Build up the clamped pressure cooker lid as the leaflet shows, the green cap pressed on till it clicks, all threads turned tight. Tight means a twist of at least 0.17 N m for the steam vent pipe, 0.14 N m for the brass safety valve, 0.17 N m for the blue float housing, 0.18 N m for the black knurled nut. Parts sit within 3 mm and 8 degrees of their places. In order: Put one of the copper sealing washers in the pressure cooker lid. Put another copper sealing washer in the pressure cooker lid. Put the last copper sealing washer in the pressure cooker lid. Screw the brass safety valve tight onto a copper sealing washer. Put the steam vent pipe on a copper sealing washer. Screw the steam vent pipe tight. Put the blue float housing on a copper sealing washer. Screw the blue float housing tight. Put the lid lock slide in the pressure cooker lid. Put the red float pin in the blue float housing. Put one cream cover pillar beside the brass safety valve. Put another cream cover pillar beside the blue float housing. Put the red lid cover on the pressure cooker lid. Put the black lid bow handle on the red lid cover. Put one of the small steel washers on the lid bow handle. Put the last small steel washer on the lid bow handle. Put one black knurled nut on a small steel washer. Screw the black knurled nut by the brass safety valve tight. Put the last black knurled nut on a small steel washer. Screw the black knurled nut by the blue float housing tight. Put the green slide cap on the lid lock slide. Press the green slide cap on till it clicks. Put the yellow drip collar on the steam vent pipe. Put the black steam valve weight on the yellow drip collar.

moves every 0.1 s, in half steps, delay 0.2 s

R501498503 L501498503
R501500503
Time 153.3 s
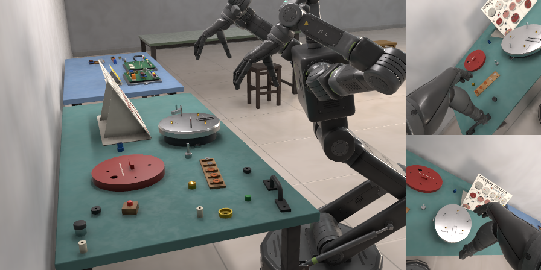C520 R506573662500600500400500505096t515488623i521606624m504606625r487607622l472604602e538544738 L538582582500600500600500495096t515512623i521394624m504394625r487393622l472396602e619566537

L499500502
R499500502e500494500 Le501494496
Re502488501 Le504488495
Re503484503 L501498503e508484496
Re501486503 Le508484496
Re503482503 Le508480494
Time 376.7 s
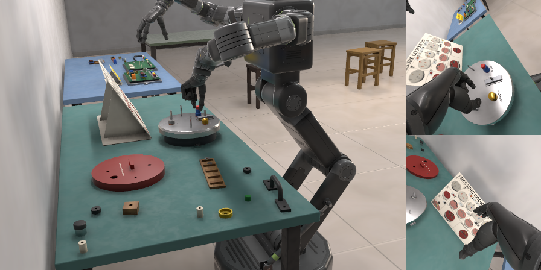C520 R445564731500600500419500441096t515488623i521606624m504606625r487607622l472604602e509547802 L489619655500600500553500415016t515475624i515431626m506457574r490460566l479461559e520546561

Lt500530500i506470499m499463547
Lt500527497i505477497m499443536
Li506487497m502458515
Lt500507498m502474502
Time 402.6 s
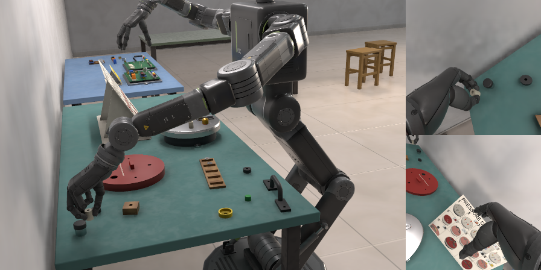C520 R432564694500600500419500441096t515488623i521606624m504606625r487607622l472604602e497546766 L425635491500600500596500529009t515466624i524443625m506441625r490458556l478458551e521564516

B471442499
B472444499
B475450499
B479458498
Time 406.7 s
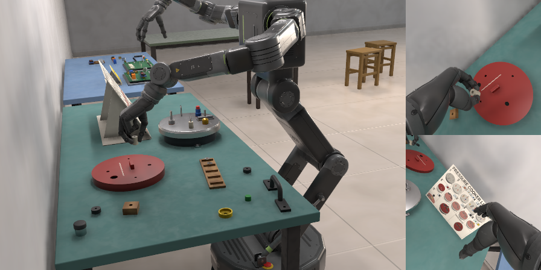C520 R442564746500600500419500442096t515488623i521606624m504606625r487607622l472604602e507547816 L442618576499600499599501516009t515466624i524443625m506441625r490458556l478458551e541555559

L533484614500512500500
L533486614502512500500
L531486612502512500500e473500512
L531488612500512498500e463498518
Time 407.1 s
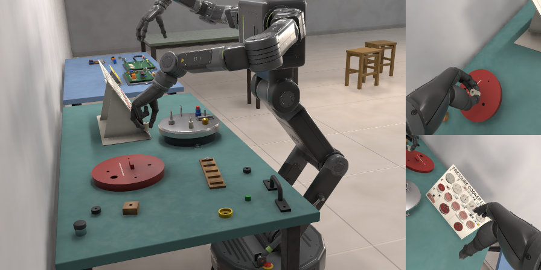C520 R442564746500600500419500442096t515488623i521606624m504606625r487607622l472604602e507547816 L449615599499600499600501508009t515466624i524443625m506441625r490458556l478458551e541554560

L531488612500512498500e457500521
L531492614500512498500e452506525
L531492612500512500500e448508531
L533492612500512500500e443508538
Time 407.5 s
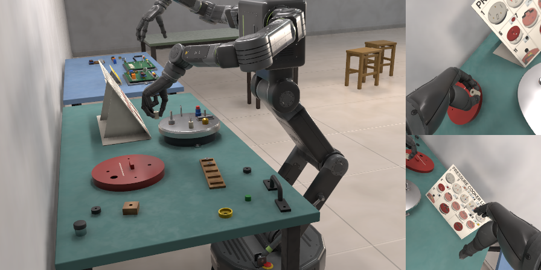C520 R442564746500600500419500442096t515488623i521606624m504606625r487607622l472604602e507547816 L455613622500600500600500500009t515466624i524443625m506441625r490458556l478458551e534555563

L533494612502512500500e441510544
L531496612502512500500
L533498612500512498500
L533498612500512500500
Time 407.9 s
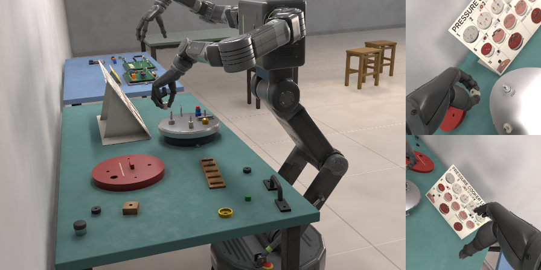C520 R442564746500600500419500442096t515488623i521606624m504606625r487607622l472604602e507547816 L461612645500600500600500492009t515466624i524443625m506441625r490458556l478458551e523556570

L533498612500512500500e435512574
L529502604502512500500e441508578
L528506596500510500500
L523512578500508500500
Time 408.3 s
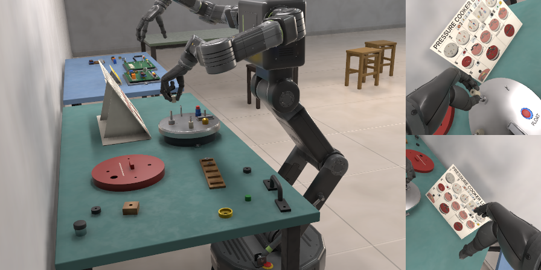C520 R442564746500600500419500442096t515488623i521606624m504606625r487607622l472604602e507547816 L467612668500600500599500483009t515466624i524443625m506441625r490458556l478458551e510560583

L520514559502506500500
L512510533502504500500
hold
hold
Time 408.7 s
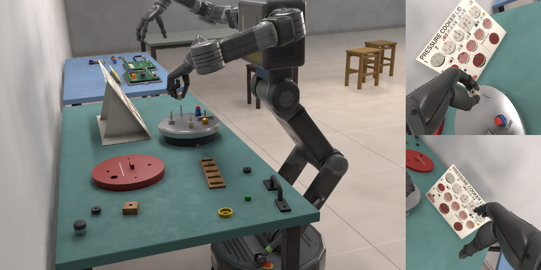C520 R442564746500600500419500442096t515488623i521606624m504606625r487607622l472604602e506547816 L472615683500600500598500478009t515466624i524443625m506441625r490458556l478458551e501563597

hold
hold
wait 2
L500500496
hold
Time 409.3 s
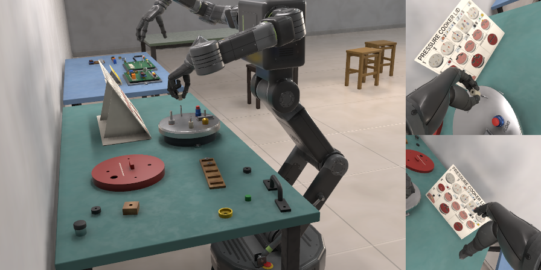C520 R442564746500600500419500442096t515488623i521606624m504606625r487607622l472604602e506547816 L472615683500600500597500478009t515466624i524443625m506441625r490458556l478458551e501563598

hold
L502498498
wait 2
L504508498
L504520500
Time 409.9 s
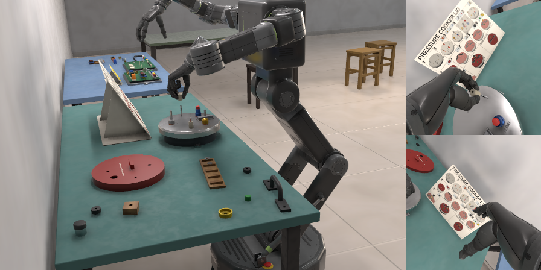C520 R442564746500600500419500442096t515488623i521606624m504606625r487607622l472604602e506547816 L472615683500600500597500478009t515466624i524443625m506441625r490458556l478458551e501563598

L504524498
L502520498
L502512498
L502510498
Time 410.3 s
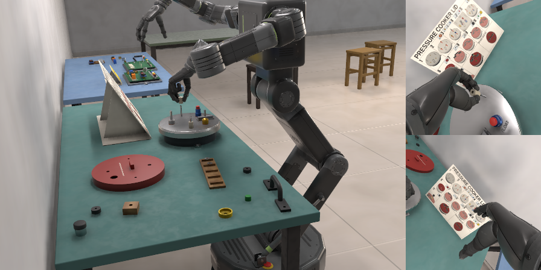C520 R442564746500600500419500442096t515488623i521606624m504606625r487607622l472604602e506547816 L472619683500600500597500478009t515466624i524443625m506441625r490458556l478458551e502566598

L502508498
L502508498
hold
hold
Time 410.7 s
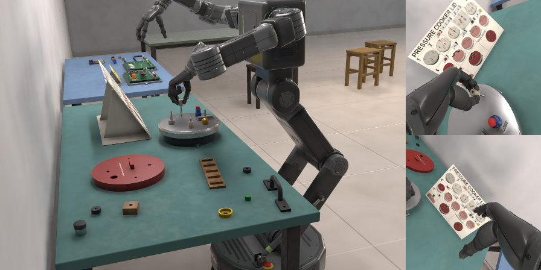C520 R442564746500600500419500442096t515488623i521606624m504606625r487607622l472604602e506547816 L472621683500600500597500478009t515466624i524443625m506441625r490458556l478458551e502567598

hold
hold
hold
hold
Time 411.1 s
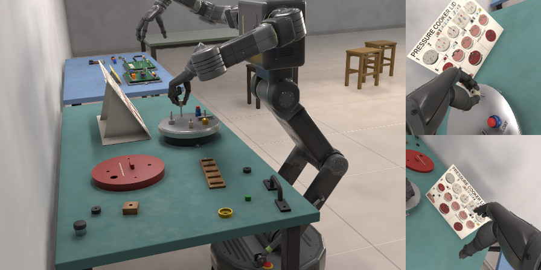C520 R442564746500600500419500442096t515488623i521606624m504606625r487607622l472604602e506547816 L472622683500600500597500478009t515466624i524443625m506441625r490458556l478458551e502568598

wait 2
L504508498
L504516498
L504522498e500506506
L504524498
L504528498
L504526498
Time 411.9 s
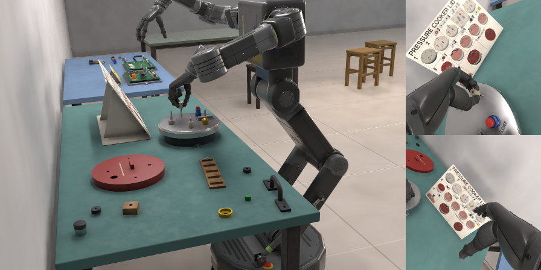C520 R442564746500600500419500442096t515488623i521606624m504606625r487607622l472604602e506547816 L472624683500600500597500478009t515466624i524443625m506441625r490458556l478458551e502569598

L504524498t502491497i498508497r500499500
L504522498
L504518498
L504510498t501493498i498506498m500504498
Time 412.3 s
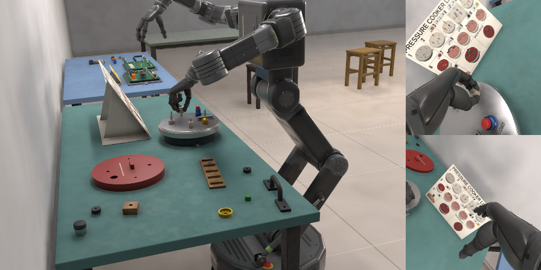C520 R442564746500600500419500442096t515488623i521606624m504606625r487607622l472604602e506547816 L472629683500600500597500478009t515466624i524443625m506441625r490457556l478458551e503571598

Lt500498499i499502499m500501499
Lt500501500i500499500m500499500
Lt500501500m500499500
Lt500502500i500499500m500499500
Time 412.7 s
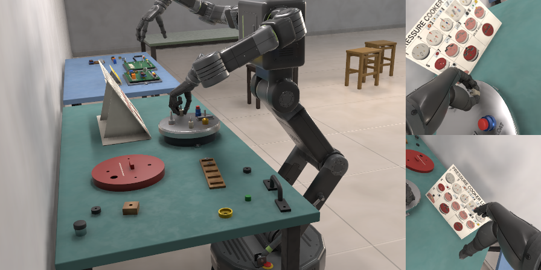C520 R442564746500600500419500442096t515488623i521606624m504606625r487607622l472604602e506547816 L472632683500600500597500478010t515466624i524442625m506441625r490457556l478458551e504573598

Lt500503500i500498500m500498500
Lt500506500i500493499m500495499r500501501l500501501
Lt500507500i500489499m500491499r500500503
Lt500505501m501493500r500501504l501502505
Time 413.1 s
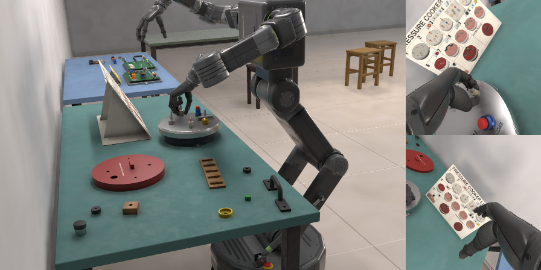C520 R442564746500600500419500442096t515488623i521606624m504606625r487607622l472604602e506547816 L472632683500600500597500478014t515468624i524440626m506438625r490457556l478458551e504573598

Lt500503501i500496501m501497501l500501503
Lr500503504l501501505 E509500
Lr500502504l500501504 E532500
Lr500502503l501501504 E563500
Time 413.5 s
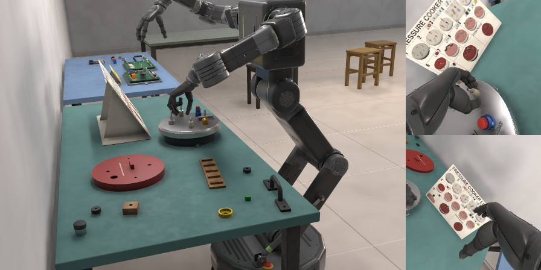C520 R442564746500600500419500442096t515488623i521606624m504606625r487607622l472604602e506547816 L473632683500600500597500478030t514475624i524430625m506430625r490458560l478460555e504573598

Lr500500502l500500502 E586500
Lr500500502 E588500
E567500
hold
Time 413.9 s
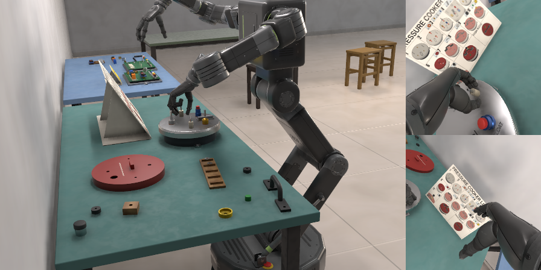C520 R442564746500600500419500442096t515488623i521606624m504606625r487607622l472604602e506547816 L472632683500600500597500478030t514475625i524430626m507430626r490461564l479461559e504573598

hold
hold
hold
hold
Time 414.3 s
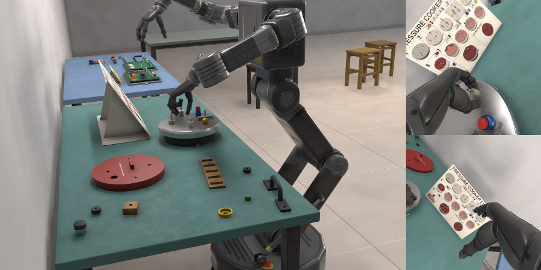C520 R442564746500600500419500442096t515488623i521606624m504606625r487607622l472604602e506547816 L472632683500600500597500478030t514475625i524430626m507430626r490460566l478461559e504573598

hold
L501494498
L501472498
L498446495t501499500i499502500m500501500
L493430476499496502500e494452483
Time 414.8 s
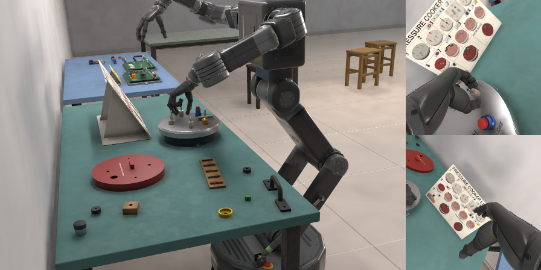C520 R442564746500600500419500442096t515488623i521606624m504606625r487607622l472604602e506547816 L472631683500600500597500478030t514475625i524430626m507430626r490460566l478461559e504573598

L485430453500492500500e505450466
L475446425500488500500e522456444
L468466405500488500500
L463482393500486500500
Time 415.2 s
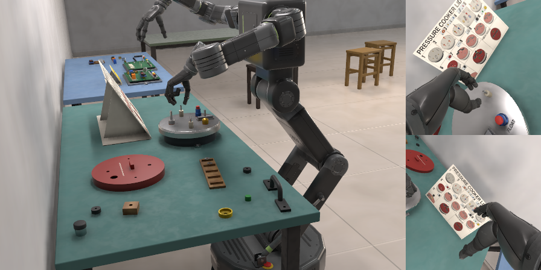C520 R442564746500600500419500442096t515488623i521606624m504606625r487607622l472604602e506547816 L470618677500600500598500481028t515475625i523432626m507431625r490460566l478461559e503565594

L462488390500484500500
L462494390500484500500
L463496393500486500500e551484448
L463498393500486500500e548480454
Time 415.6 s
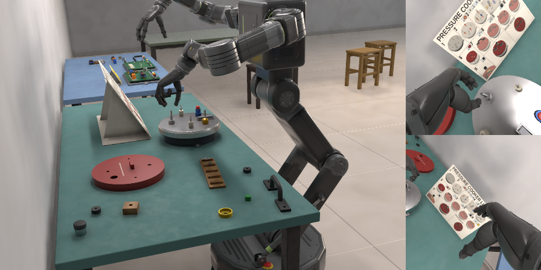C520 R442564746500600500419500442096t515488623i521606624m504606625r487607622l472604602e506547816 L463615656500600500600500491028t515475625i523432626m507431625r490460566l478461559e513560580

L464500391500484500500
L464504391500484500500
L462506390500484500500
L463510393500486500500
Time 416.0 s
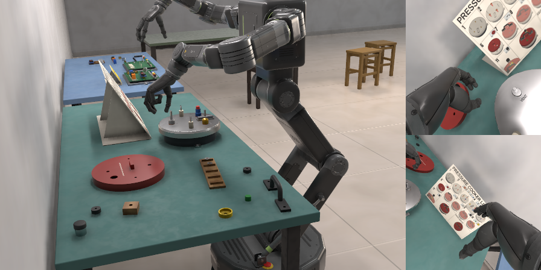C520 R442564746500600500419500442096t515488623i521606624m504606625r487607622l472604602e507547816 L455615635500600500600500502028t515475625i523432626m507431625r490460566l478461559e523557570

L463510393499486502500e528492481
L465514394499486502500
L463516393499484502500
L465524397500484500500
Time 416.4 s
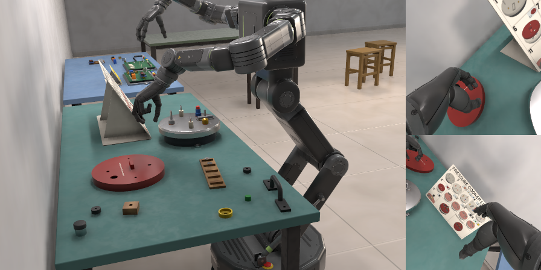C520 R442564746500600500419500442096t515488623i521606624m504606625r487607622l472604602e507547816 L447617613500600500599500512028t515475625i523432626m507431625r490460566l478461559e530556565

L465528397500484500500
L468538405500486500500
L471548416499488502500
L478554440499490502500e490520510
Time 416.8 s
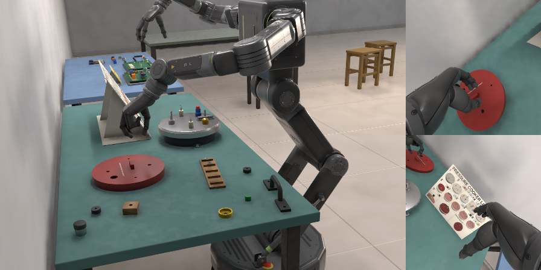C520 R442564746500600500419500442096t515488623i521606624m504606625r487607622l472604602e507547816 L439623592501600500597499523028t515475625i523432626m507431625r490460566l478461559e533557564

L489554462499492502500e490518510
L495534484
hold
hold
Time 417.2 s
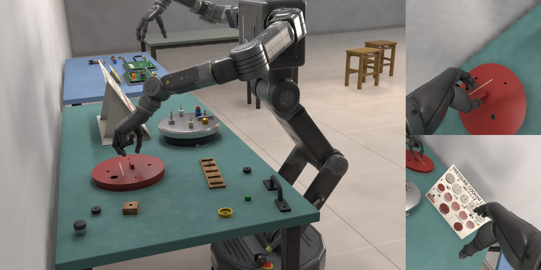C520 R442564746500600500419500442096t515488623i521606624m504606625r487607622l472604602e507547816 L435633581500600500596500529028t515475625i523432626m507431625r490460566l478461559e531561565

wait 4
L502498501
hold
hold
hold
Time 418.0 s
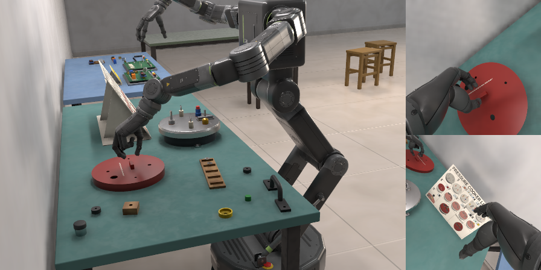C520 R442564746500600500419500442096t515488623i521606624m504606625r487607622l472604602e507547816 L435634581500600500596500529028t515475625i523432626m507431625r490460566l478461559e531562566

L502512501
L502528501
L502536501
L501536498
L500528500
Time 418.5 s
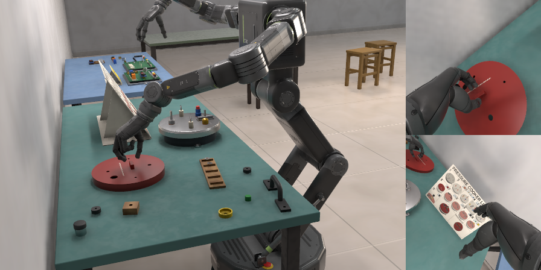C520 R442564746500600500419500442096t515488623i521606624m504606625r487607622l472604602e507547816 L435638581500600500596500529028t515475625i523432626m507431625r490460566l478461559e531563566

L503522499
L503510499
hold
hold
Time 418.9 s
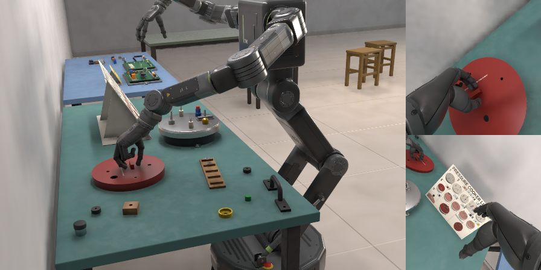C520 R442564746500600500419500442096t515488623i521606624m504606625r487607622l472604602e507547816 L435643581500600500596500529028t515475625i523432626m507431625r490460566l478461559e530567568

Lt500495500i500506500m500506500
hold
Lt500495500i500507500m500506500
Lt500495500i500507500m500506500
Lt500495500i500507500m500506500
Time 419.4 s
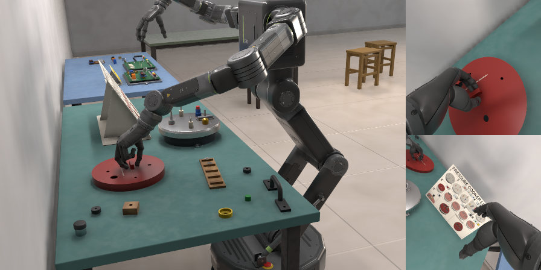C520 R442564746500600500419500442096t515488623i521606624m504606625r487607622l472604602e507547816 L435643581500600500596500529019t515471625i523437626m507437626r490460566l478461559e530567568

Lt500495500i500507500m500506500
Li500502499m500506500
Lt500494498i500505498m499503498
Lt501486495i499508496m499505496r500499498l500500498
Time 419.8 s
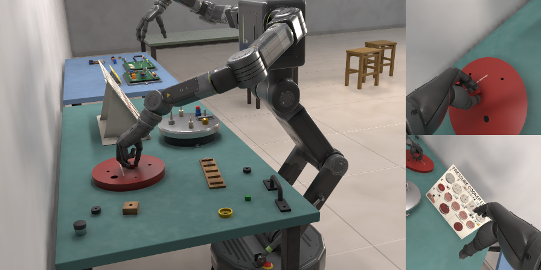C520 R442564746500600500419500442096t515488623i521606624m504606625r487607622l472604602e507547816 L435643581500600500596500529009t515467625i524443627m507443626r490460566l478461559e530567568

Lt502479492i498511496m499508495r500500497l501500497
Lt502479492i497512496r500500497
Lr500500497l501499497
Lr500500497
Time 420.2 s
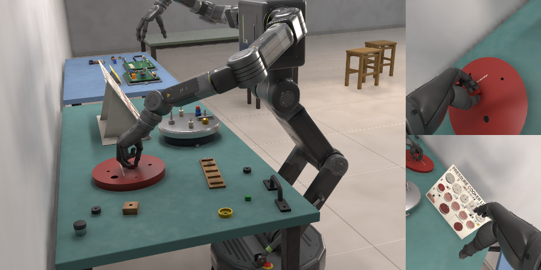C520 R442564746500600500419500442096t515488623i521606624m504606625r487607622l472604602e507547816 L435643581500600500596500529007t516466624i525444626m506443625r490460563l479461557e530567568

Lr500500497l500500498
Lr500500497l500500498
hold
Lr500499498l500499498
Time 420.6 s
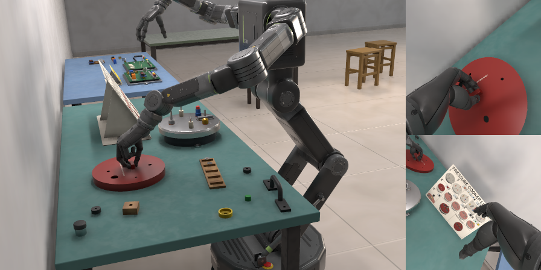C520 R442564746500600500419500442096t515488623i521606624m504606625r487607622l472604602e507547816 L435643581500600500596500529007t515466624i524444626m506444625r491460560l479460554e530567568

L501500498
L501502498
Lr499499499l500499499
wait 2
L503480499500506500500r500499499
L504456502500516500500
L504424509500532500500
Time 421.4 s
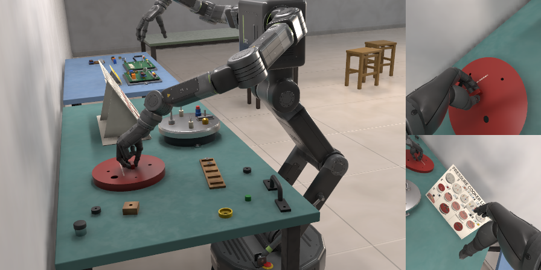C520 R442564746500600500419500442096t515488623i521606624m504606625r487607622l472604602e507547816 L435643581500600500596500529007t515466624i524444626m506444625r490459557l478458551e530567568

L511408522500546500500e520448477
L518410533500556500500e521450478
L524420543500560500500e519460483
L528434549501562498500
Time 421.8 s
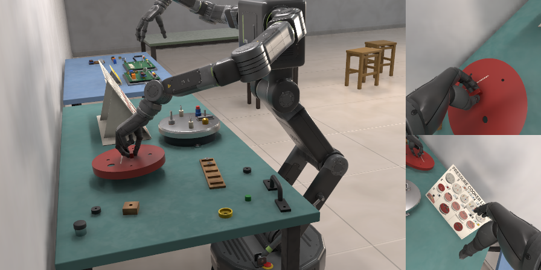C520 R442564746500600500419500442096t515488623i521606624m504606625r487607622l472604602e507547816 L436632583500600500600500510007t515465624i524444626m506443625r490458556l478458551e533560564

L527442554503562499500
L528454557503560499500
L530458558502562501500
L532462559500562500500
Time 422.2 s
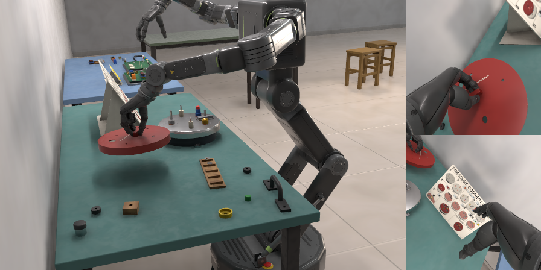C520 R442564746500600500419500442096t515488623i521606624m504606625r487607622l472604602e507547816 L441618592500600500595500469007t515465624i524444626m506443625r490458556l478458551e536554561

L532468559500560500500i497513495r500499500
L533470561501560498500
L531474560501560498500e478496511
L531476560501560498500
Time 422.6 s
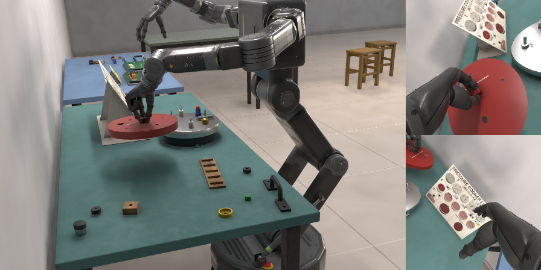C520 R442564746500600500419500442096t515488623i521606624m504606625r487607622l472604602e507547816 L447611604500600499574500432007t515465624i524444626m506443625r490458556l478458551e536554562

L533478561500562500500
L533480561502562501500
L532484559501560498500
L532484559501560498500
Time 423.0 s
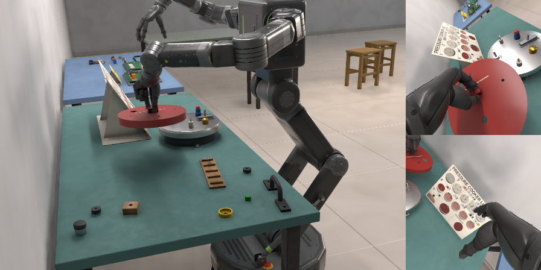C520 R442564746500600500419500442096t515488623i521606624m504606625r487607622l472604602e507547816 L453607616500600499539499408007t515465624i524444626m506443625r490457556l478458551e531554564

L534486559501560498500e459500530
L534488559500560500500e458496531
L532490559500560500500e456494535
L532490559500560500500
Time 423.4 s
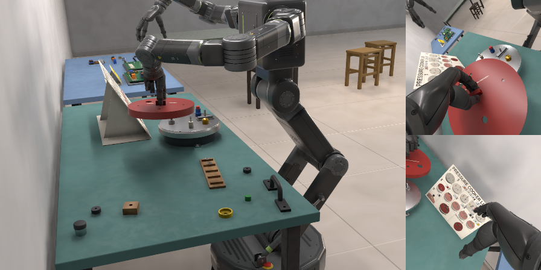C520 R442564746500600500419500442096t515488623i521606624m504606625r487607622l472604602e507547816 L459604628500600500498500400007t515465624i524444626m506443625r490457556l478458551e523555569

L532492559501560498500
L534494559501558498500
L534498559501558498500
L534500559500560500500e454496555
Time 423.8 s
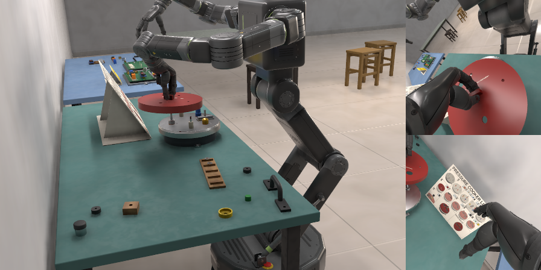C520 R442564746500600500419500442096t515488623i521606624m504606625r487607622l472604602e507547816 L465603640500600500457499410007t515465624i524444626m506443625r490457556l478458551e514555577

L532502559500560500500t504480493
L533504557500560500500
L533512557500560500500
L529522550500554500500
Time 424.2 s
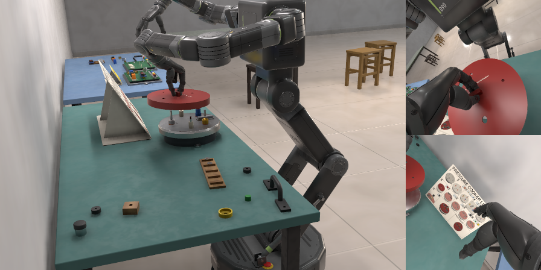C520 R442564746500600500419500442096t515488623i521606624m504606625r487607622l472604602e507547816 L471603653500600500424500435007t515465624i524444626m506443625r490457556l478458551e506555588

L523530538501544498500
L514522519501526498500
hold
hold
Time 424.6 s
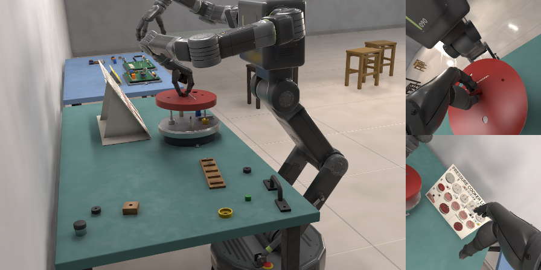C520 R442564746500600500419500442096t515488623i521606624m504606625r487607622l472604602e507547816 L477608663500600500405500468007t515465624i524444626m506443625r490457556l478458551e499558599

hold
hold
L502512501499500497500e495498509
L500526500498498495500e496510511
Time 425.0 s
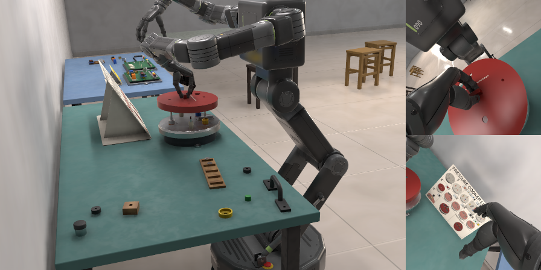C520 R442564746500600500419500442096t515488623i521606624m504606625r487607622l472604602e506547816 L477609664501600500404500472007t515465624i524444626m506443625r490457556l478458551e499559601

L501536498498498492500e497518514
L501534498499498493500
L501526498
L503518499
